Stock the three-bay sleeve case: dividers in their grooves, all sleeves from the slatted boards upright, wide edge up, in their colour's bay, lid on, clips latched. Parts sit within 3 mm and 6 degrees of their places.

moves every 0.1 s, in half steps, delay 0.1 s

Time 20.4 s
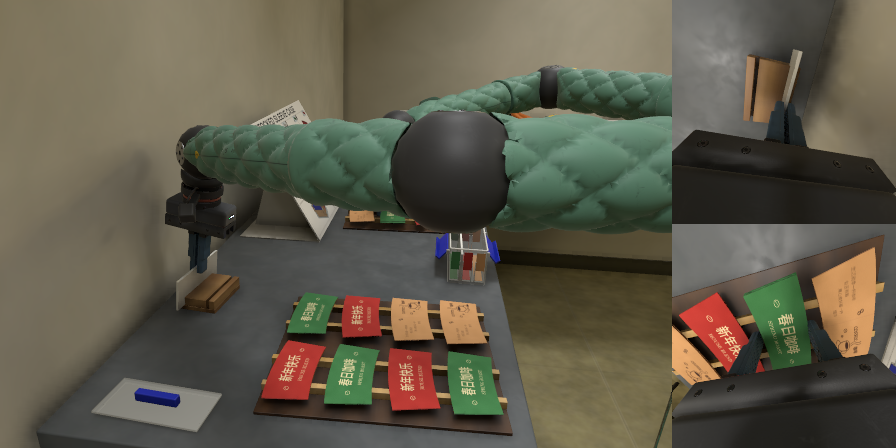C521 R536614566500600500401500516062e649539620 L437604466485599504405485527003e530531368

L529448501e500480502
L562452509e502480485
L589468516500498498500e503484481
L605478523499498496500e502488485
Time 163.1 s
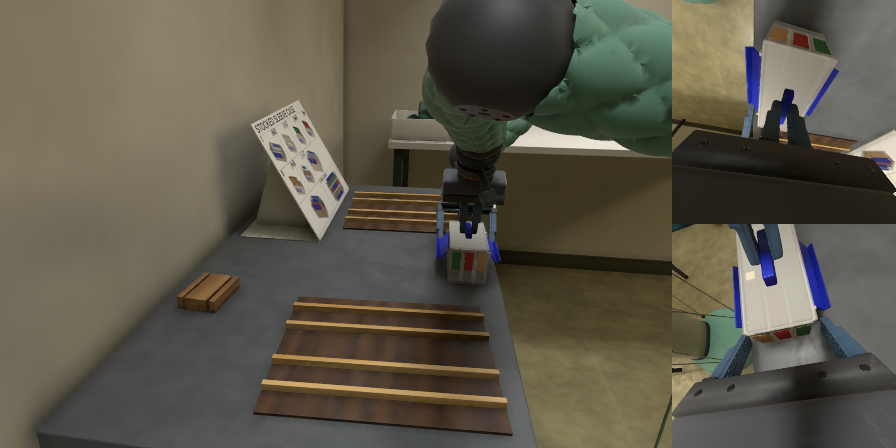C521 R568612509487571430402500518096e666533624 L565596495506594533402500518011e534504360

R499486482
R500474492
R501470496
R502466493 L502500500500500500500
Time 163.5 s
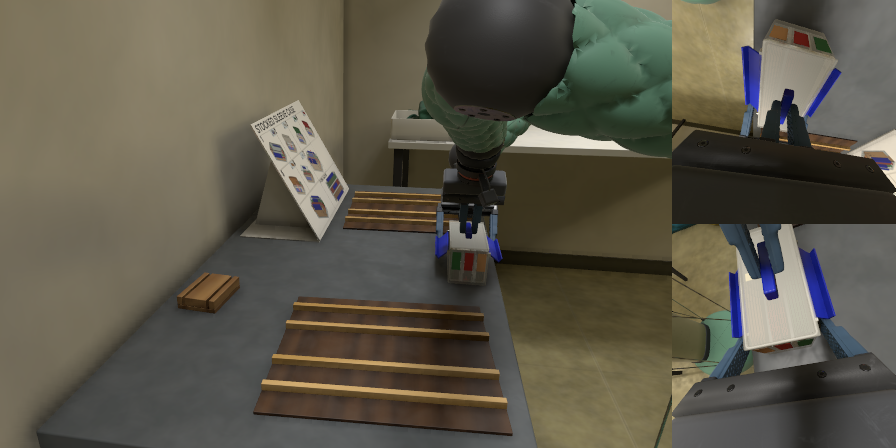C521 R567609507487571431402501519096e666532624 L565596495506594533402500518011e534504360

R502466491
R499470490
R499470488e484488494
R500474485
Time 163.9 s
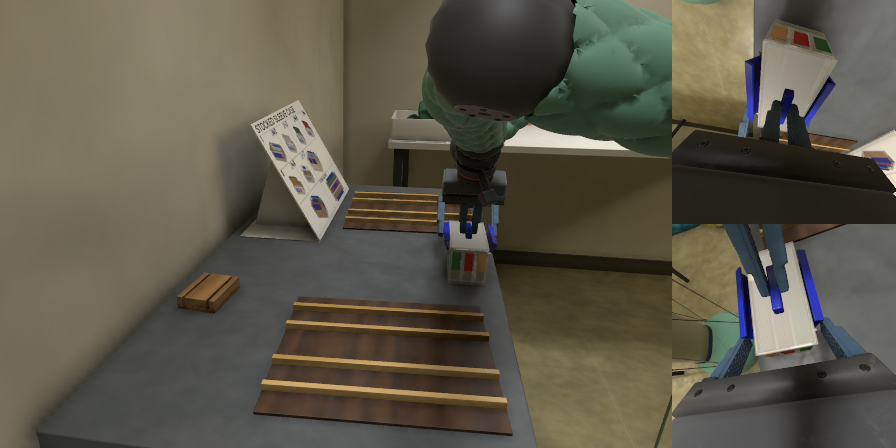C521 R567603505487571430402500519096e665530624 L565596495506594533402500518011e534504360

R500476484
hold
hold
hold
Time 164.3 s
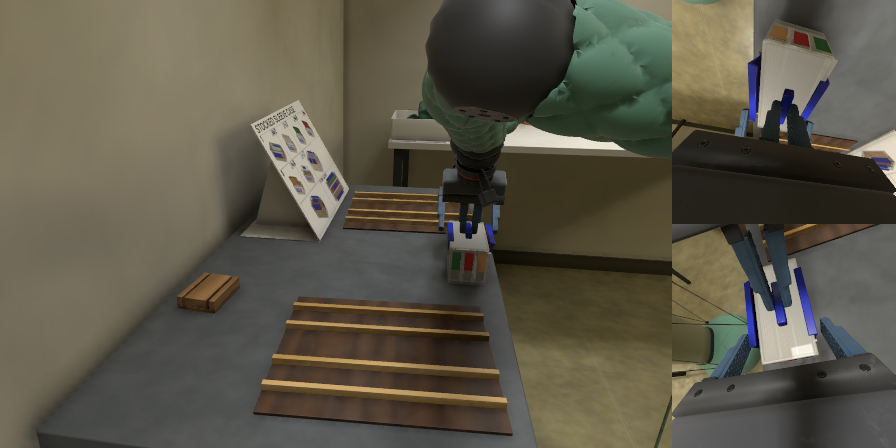C521 R567600503487571430402500519096e664528623 L565596495506594533402500518011e534504360

R501496498500500500481
hold
hold
hold
hold
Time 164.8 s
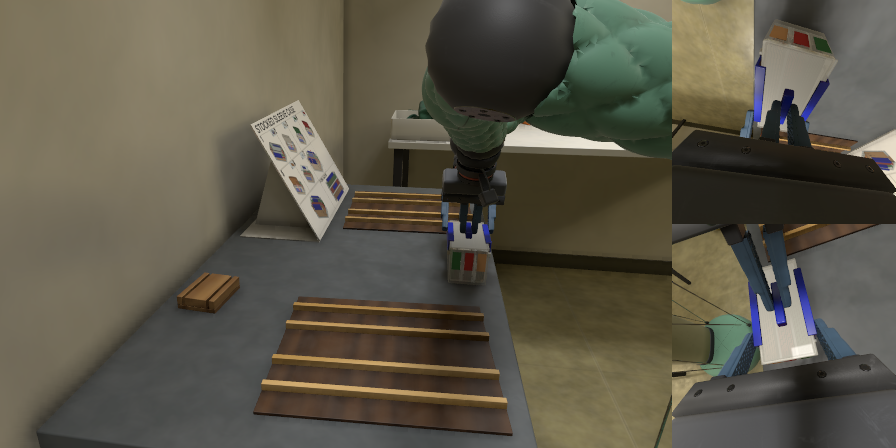C521 R567600503487570430402500519080e664528623 L565596495507594533402500519011e534504360

hold
R503498497502500500496
hold
hold
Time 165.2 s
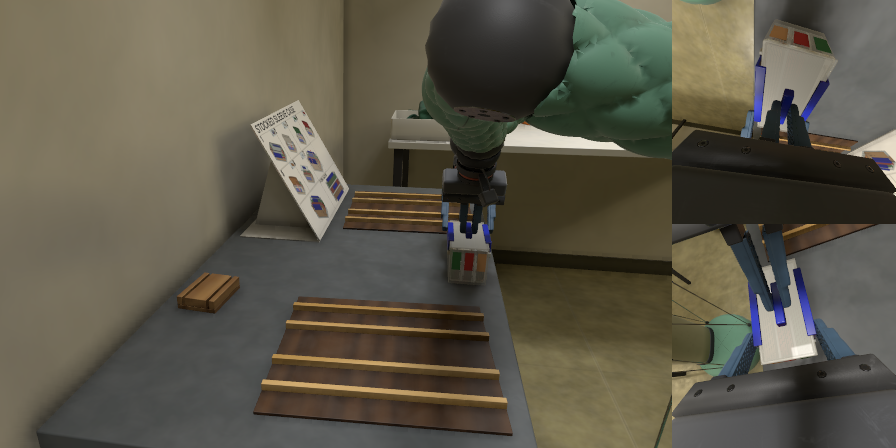C521 R567600503487571431402500519080e664528623 L565596495507594533402500519011e534504360

R503498497500500500514 L500500498500500500521
hold
hold
hold
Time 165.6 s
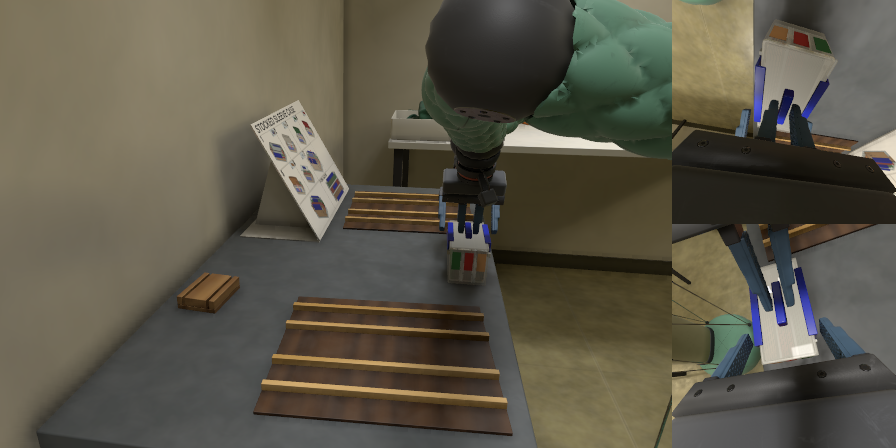C521 R567600503487571430402501519094e664528623 L565597495507594533402500519032e534505360

R500494500 L501494498
R503482512 L503470497e502486500
R507466527 L503444497e506476499
R510446541 L504414499e510466489
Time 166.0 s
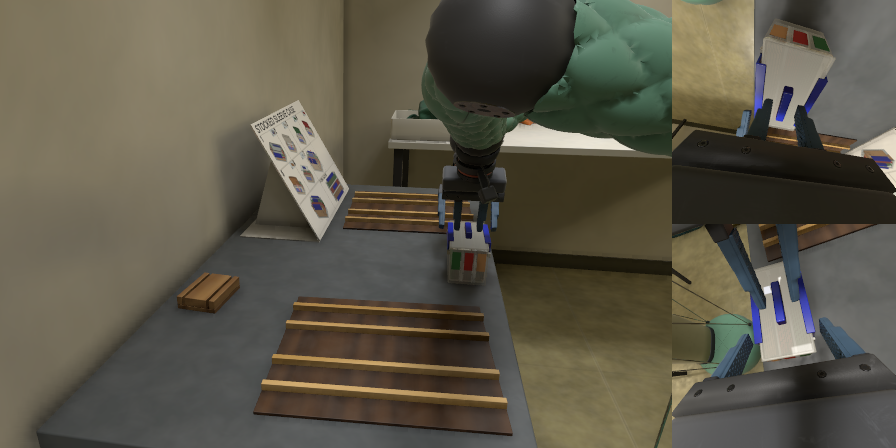C521 R567597506487571431402501519094e668528624 L565591495507594533402500519032e535501359

R510432549 L502402500e513462484
R510422547 L501410498e512468489
R508424539 L501436498e507482494
R505438528 L500466498
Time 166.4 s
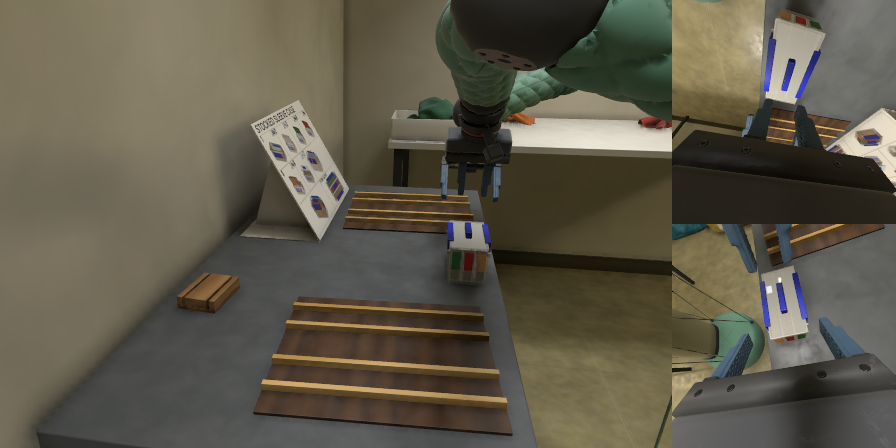C521 R570584515487571431402500519094e677527625 L565576495506594533402500519032e538494356

R503454520
R502474510
L501498498
hold
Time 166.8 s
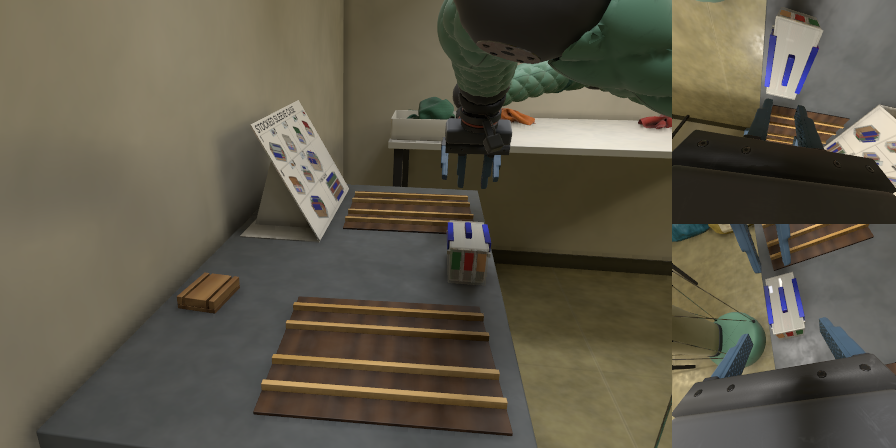C521 R570576519487571431402501519094e682527626 L565573495507594533402500519032e538493356

hold
hold
hold
hold
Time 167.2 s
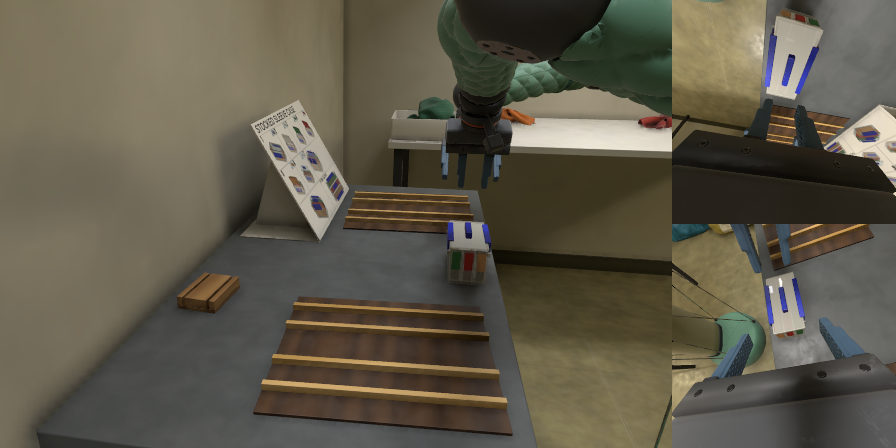C521 R570576519487571431402501519094e682527626 L565573495507594533402500519032e538492356

hold
hold
hold
hold
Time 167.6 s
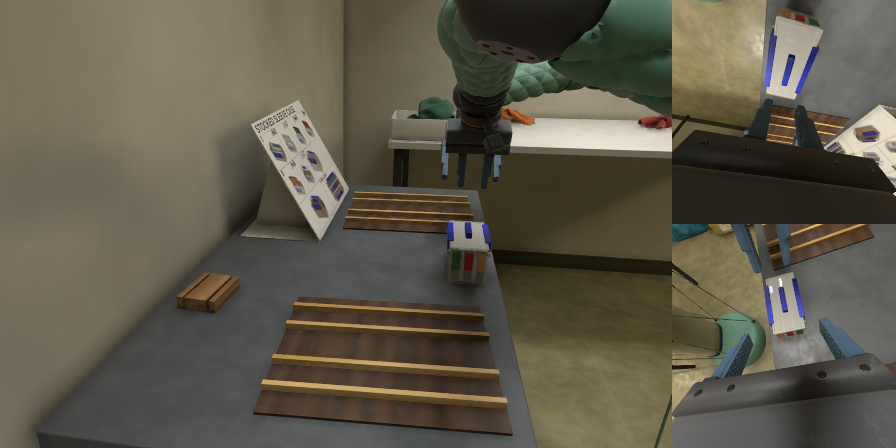C521 R570576519487571431402501519094e682527626 L565573495507594533402500519032e538492356

done
